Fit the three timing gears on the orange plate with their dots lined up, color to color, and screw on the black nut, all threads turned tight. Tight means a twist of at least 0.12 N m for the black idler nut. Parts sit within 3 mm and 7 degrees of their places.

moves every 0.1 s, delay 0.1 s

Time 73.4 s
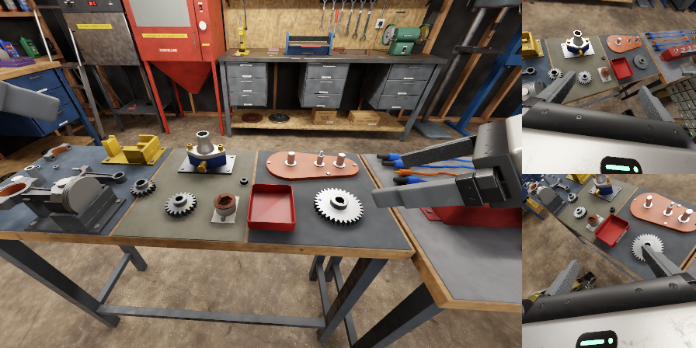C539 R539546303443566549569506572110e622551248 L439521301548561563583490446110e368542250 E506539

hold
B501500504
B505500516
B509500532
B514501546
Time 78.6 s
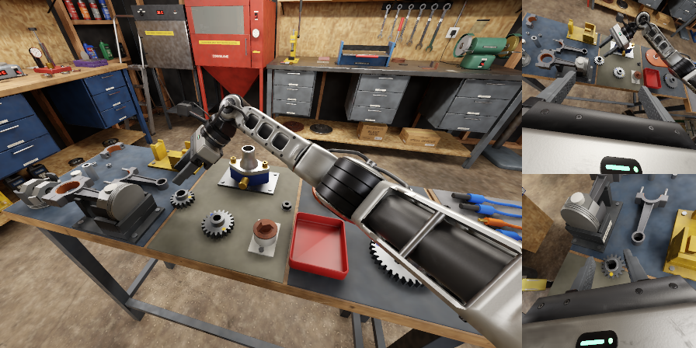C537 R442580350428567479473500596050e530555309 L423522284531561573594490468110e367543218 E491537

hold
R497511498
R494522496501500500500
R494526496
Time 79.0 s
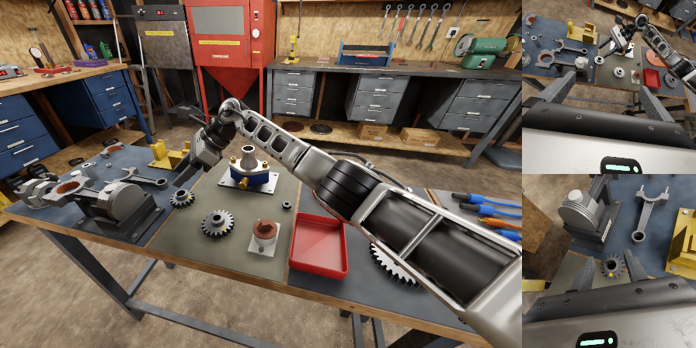C537 R441583350428567480473500596050e530556309 L423522284531561573594490468110e367543218 E491537

R496524497
R498519498
R500514499
R500510500
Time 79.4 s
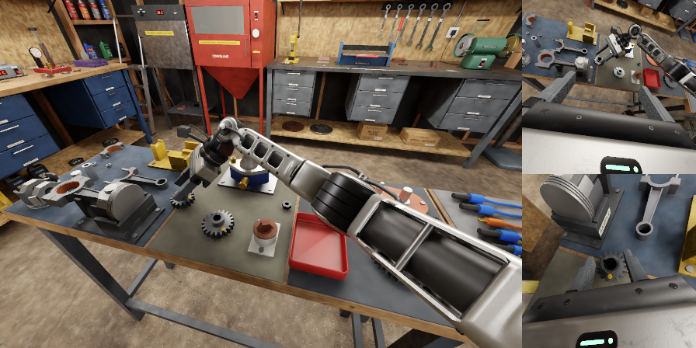C537 R439593348428567480473499596050e529561307 L423522284531561573594490468110e367543218 E491537

R500507501
R500503500
hold
hold
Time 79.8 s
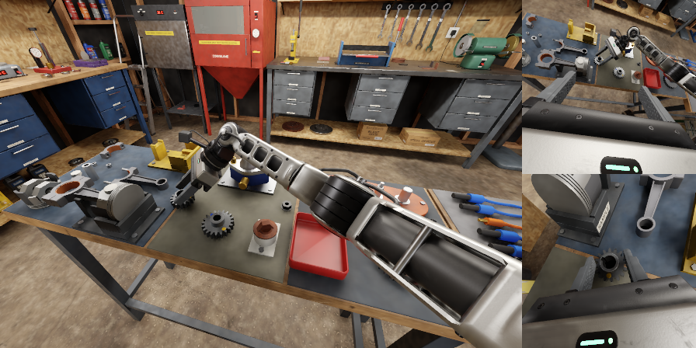C537 R439595348428567480473499596050e528562307 L423522284531561573594490468110e367543218 E491537

hold
R500500500500500500472
hold
hold
hold
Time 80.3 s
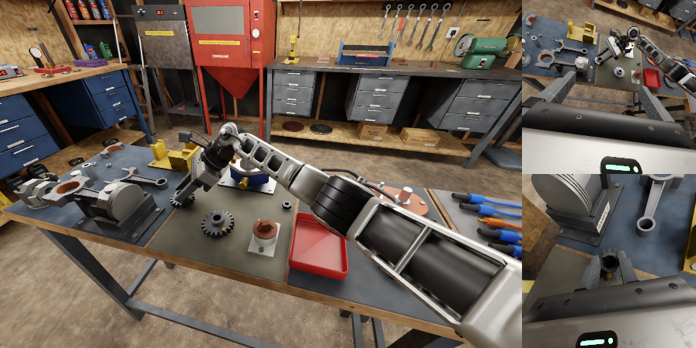C537 R439595348428567480473499596031e528562307 L423522284531561573594490468110e367543218 E491537

R500497500500501500490
R500493500500501500490
R503482500500502500500
R509468501500507500500
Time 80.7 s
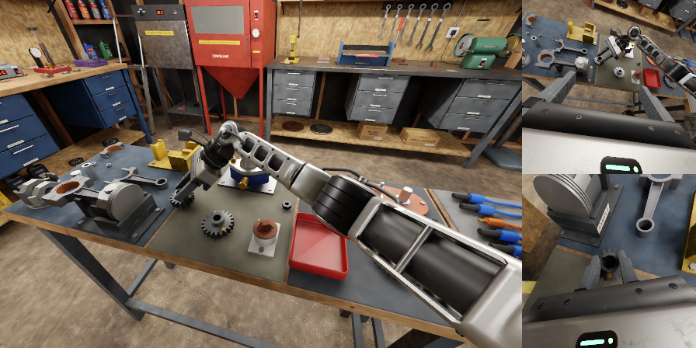C538 R440592348428567482475500597031e530561308 L423522284531561573594490468110e367543217 E491537

R518463503500513500500e533503506
R528468503500520500500e543510503
R534475503500525501500
R536480502500527501500
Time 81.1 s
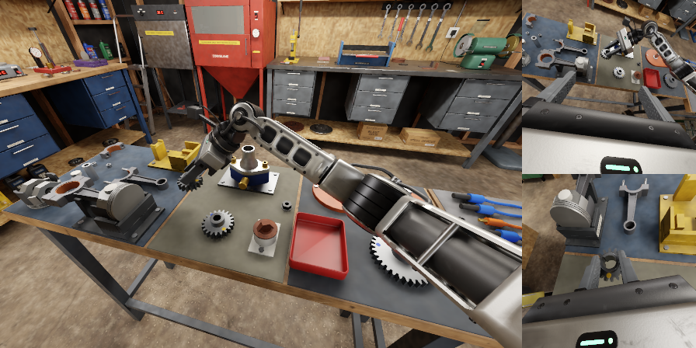C537 R451578350426567504504499600031e549564309 L423522284531561573594490468110e367543218 E491537

R537484502499527501500
R538487502499528501500
R540489502500528500500
R540491502500528500500
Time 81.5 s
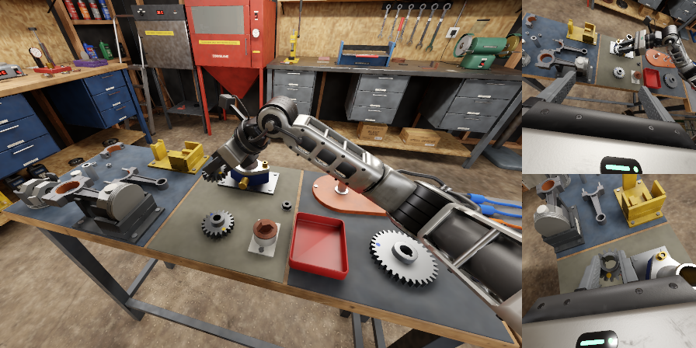C537 R469572351434567534545499589031e566566307 L423522284531561573594490468110e367543218 E491537

R541492502499529500500
R541493502499529500500
R542494502500529500500
R543495501500529500500
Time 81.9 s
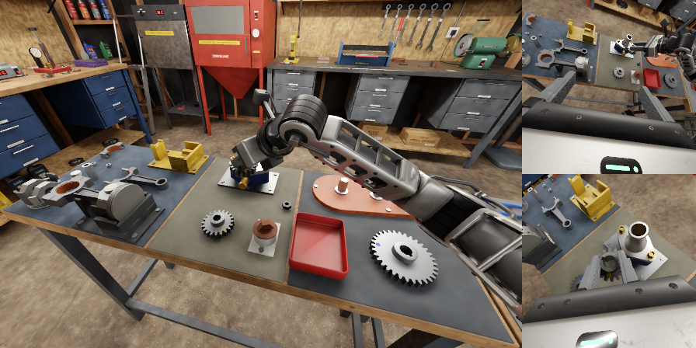C537 R485570352452567557576499565031e573566305 L423522284531561573594490468110e367543218 E491537

R543496500499529500500
R543496500499528500500
R543497500500529500500e509491500
R543498499500529500500e513481502
